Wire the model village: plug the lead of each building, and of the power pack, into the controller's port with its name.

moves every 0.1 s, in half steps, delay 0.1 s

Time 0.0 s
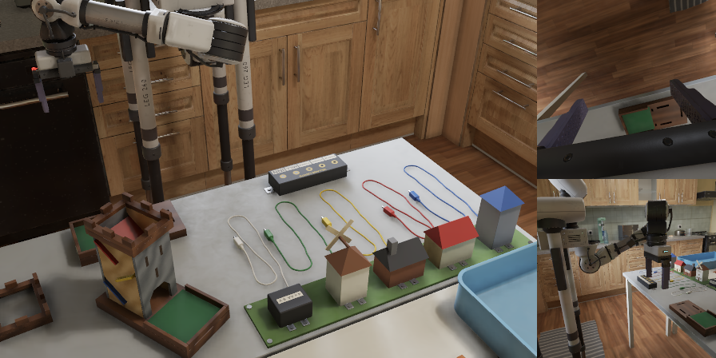C534 R389656562500600501593500536110e477619560

hold
R500496500
R500484500e500484500
R500468500e500468500
R500454500e500454500
R500446500e498450501
R500446500e498450501
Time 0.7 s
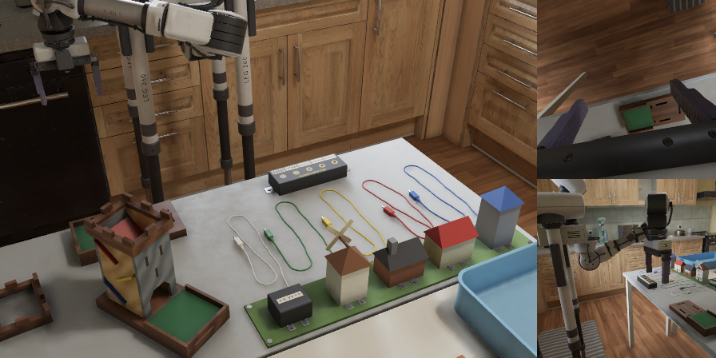C534 R389650562500600501593500536110e477614560

R500452500e500454500
R500454500e500454500
R500456500e500454500
R500456500e500454500
R500456500e500456500
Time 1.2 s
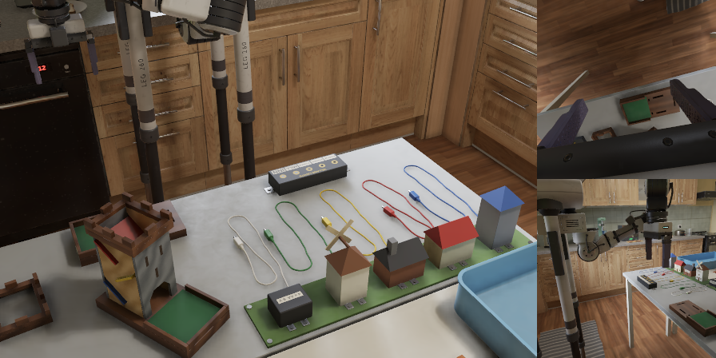C534 R389637562500600501593500536110e477602560

R500456500e500458500
R500460500e500460500
R500470500e502464499
R500484500e502476499
hold
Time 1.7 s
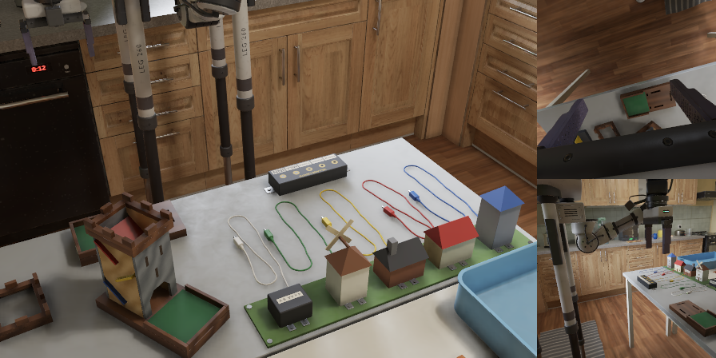C534 R389627562500600501593500536110e477591560

hold
hold
hold
hold
B500501500
B502505500
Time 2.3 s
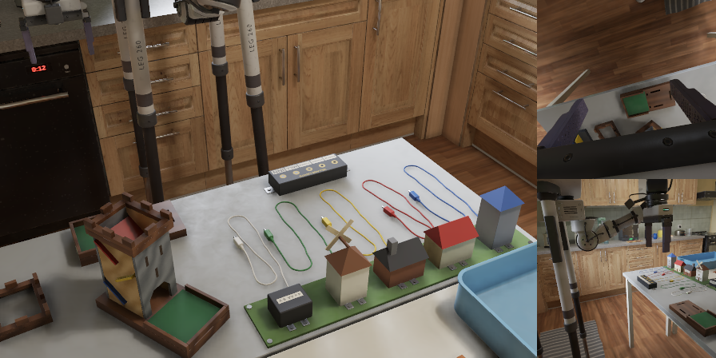C534 R389627562500600501593500536110e477590560

B505513500
B509521500
B511528500
B513533501
B515538501
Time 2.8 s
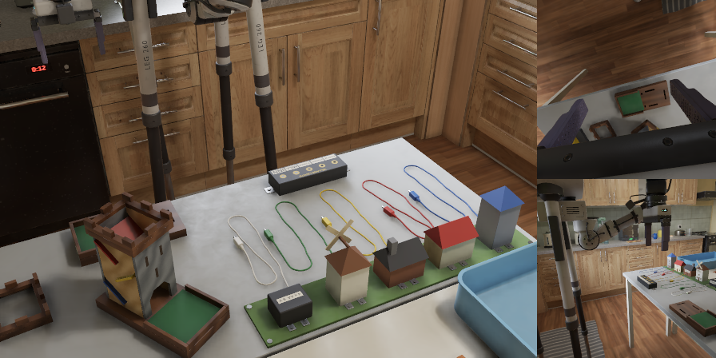C534 R397627562500600501593500536110e485590560

B517541501
B517543500
B517542500
B516541500
B515537501
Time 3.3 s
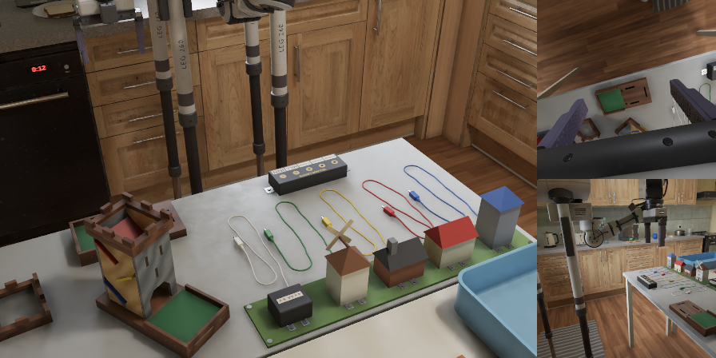C534 R419627561500600501593500536110e507590560

B513533501
B511527500
B508521500
B505513500
hold
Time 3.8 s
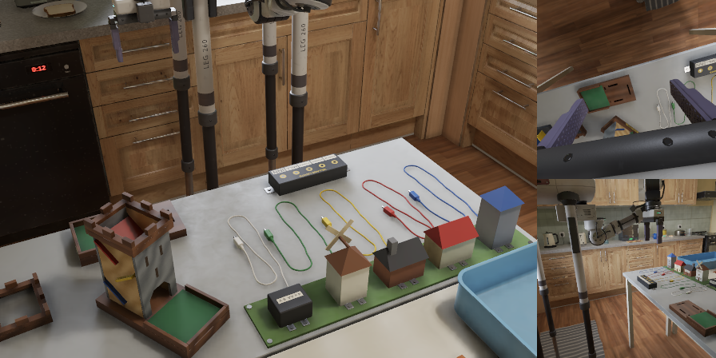C534 R436627561500600501593500536110e524590560

hold
hold
hold
hold
hold
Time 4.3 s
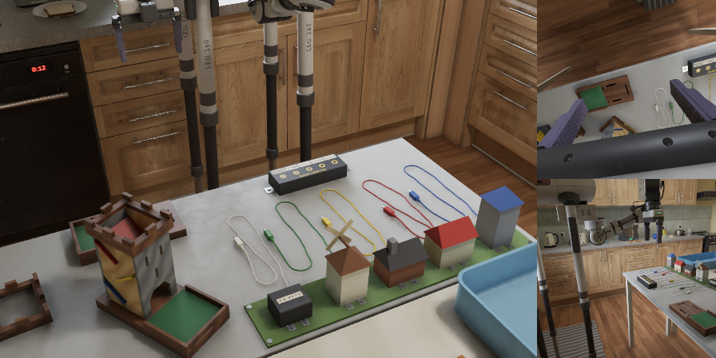C534 R437627561500600501593500536110e525590560

hold
R530498507496496498500
R562494513495490496500
R589490518492486496500
R597490519491484494500
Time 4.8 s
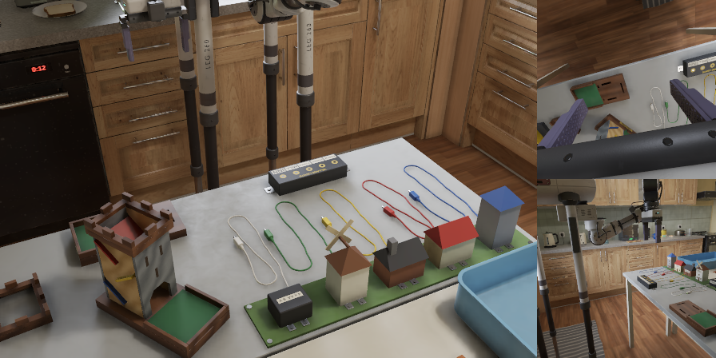C534 R443626562501600499592499539110e531589562

R603490520491484494500
R604490522491484494500
R604490522491482494500
R603490520490484493500
R594490519491484494500e576500565
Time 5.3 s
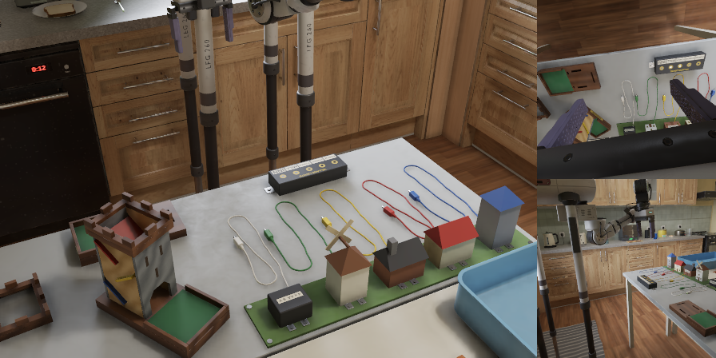C534 R468624568506599490586500552110e553588574

R580492517494488495500e568482577
R548496511498492497500e543478558
R519498506
hold
R499500498
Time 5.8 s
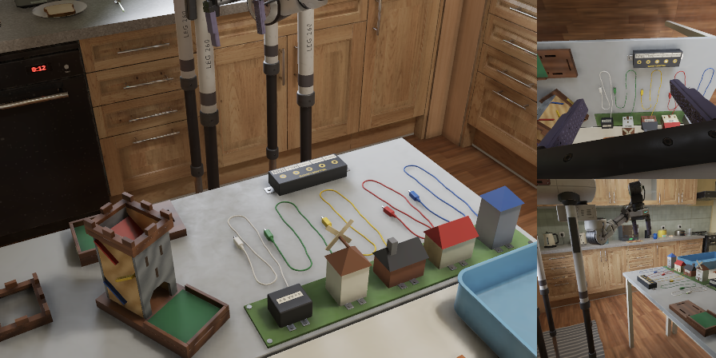C534 R485622571510599486581500559110e566586587

hold
R508512491501502502500
R522538473508504504500e526540505
R538562457516504508500e542544523
R549576446518506511500e547550532
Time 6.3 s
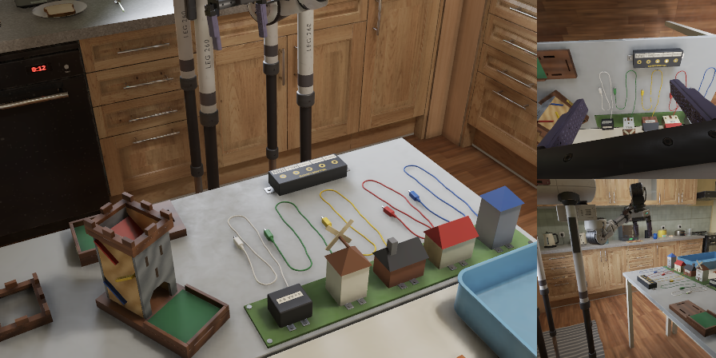C534 R485624570509599487581500558110e568589588

R554580445518508511500e543540538
R554582445518508511500e535550526
R554582442520506510500e527558512
R554582442520506510500
R552582443520508510460
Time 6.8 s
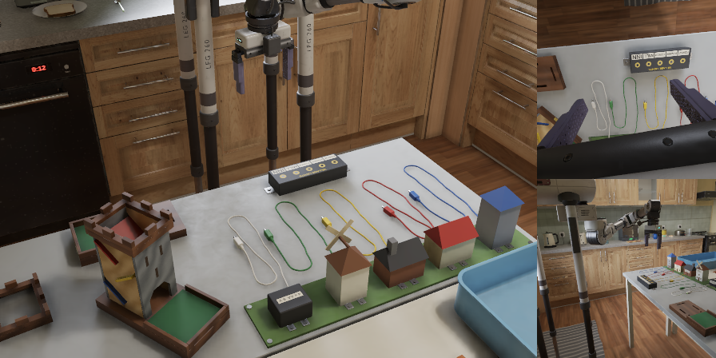C534 R499645555499600505585498553110e578602594

R554582445518508511460
R554582445518508511460
R552582443520506510500e497530490
R552582443520506510462e490518483
R552580443519508508500
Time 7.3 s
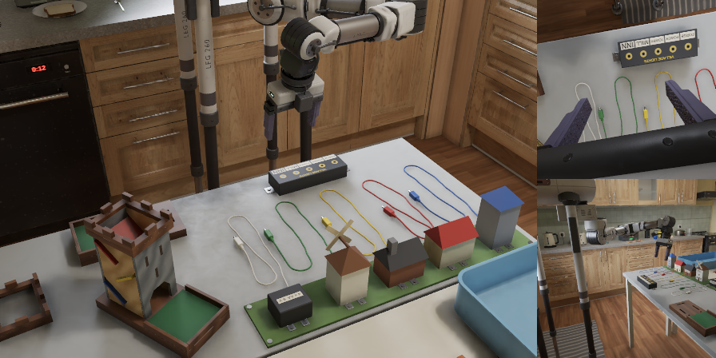C534 R511664542490597521588498548099e580618593

R551580444518508511500
R551580444518508511500
R550584447517506510500
R547584450517506510500e460528453
R539580458515506506500e458518454
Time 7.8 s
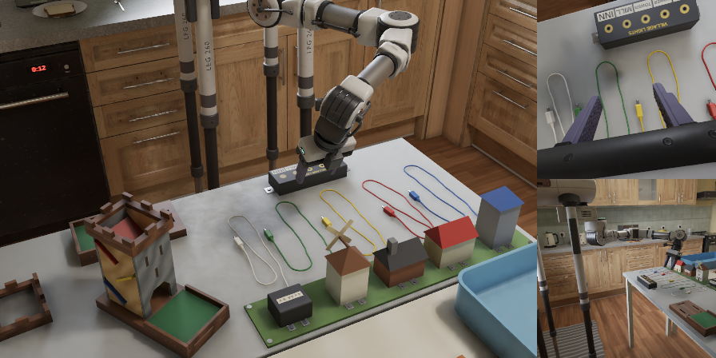C534 R525686527482590540591499541068e574628584

R526574471508504504500
R512560486504502502500
R505528494
hold
hold
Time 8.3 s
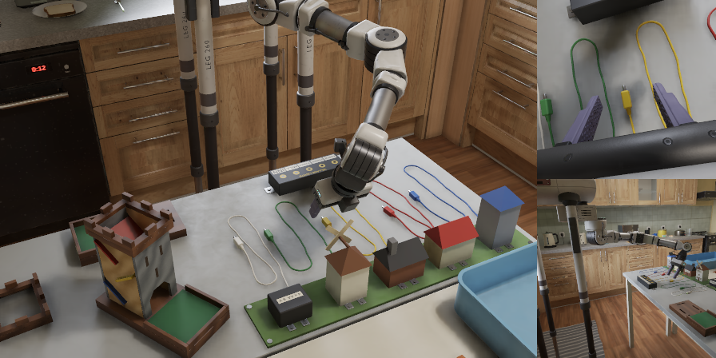C534 R531702520480585548592500539068e567634577

hold
R496516495499498498460
R496530491499498498460
R494536492500498500460
R499530496500500500460
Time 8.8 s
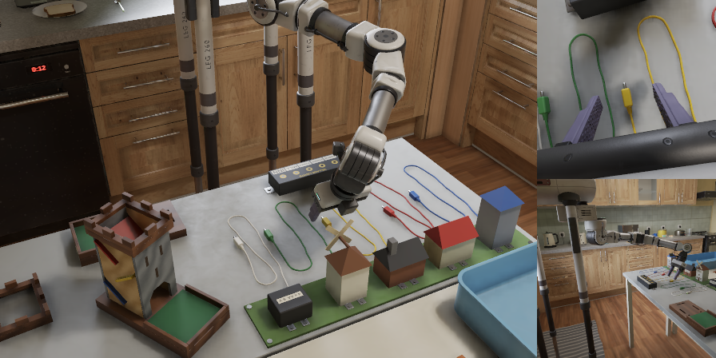C534 R531704519480586547592500540068e566635577

R500526500500500500473
R500522500
R500514500
hold
R500504500
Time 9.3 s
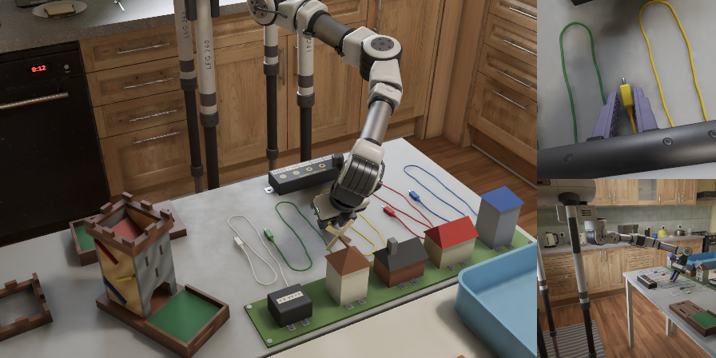C534 R530711519480586547592500540020e565638576

R500504500499500498480
hold
hold
hold
hold
hold
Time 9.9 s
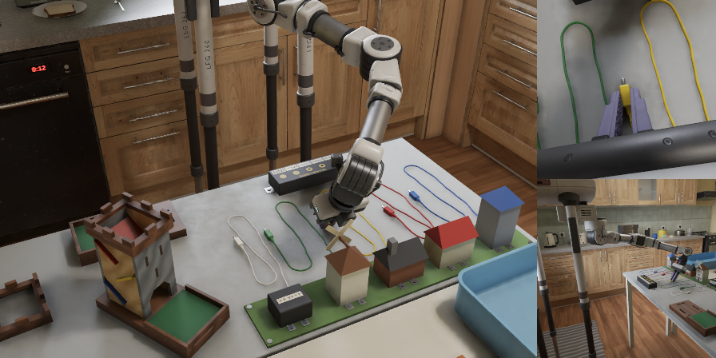C534 R530711518479586547592500540012e565638576

R503478500495496494500
R506452501491490484500
R505442514485484476500
R506456528482482473500
R507472540481480472500
R508482544481480472500
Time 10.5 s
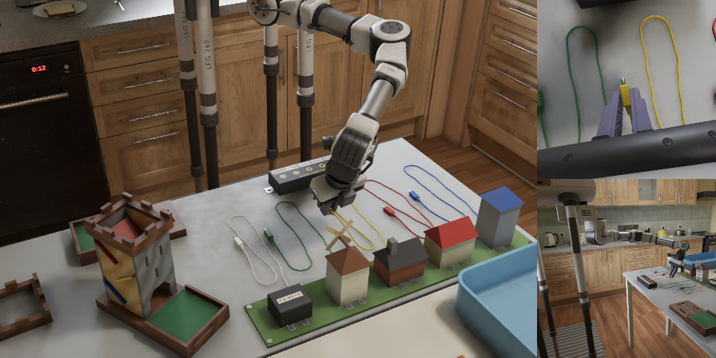C534 R531702521489592537587491549012e571630581

R509488548483480470500
R507490550483480470500
R509490548482478469500
R509492548480478470500
R510490550480480470500
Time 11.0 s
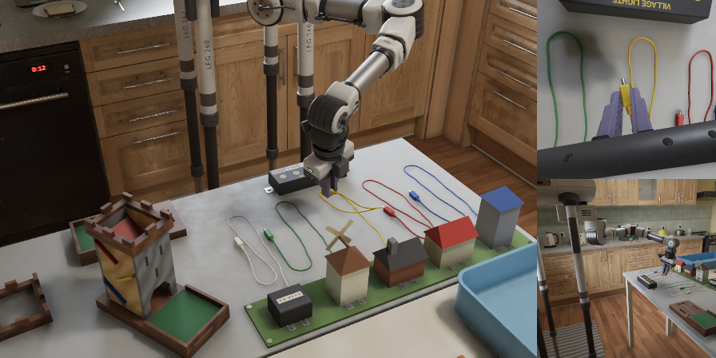C534 R533699533509597521573479566012e579619592

R510492550481480472500
R509490548483480470500
R509490548483480470500
R510488547482480469500
R510488547480478470500
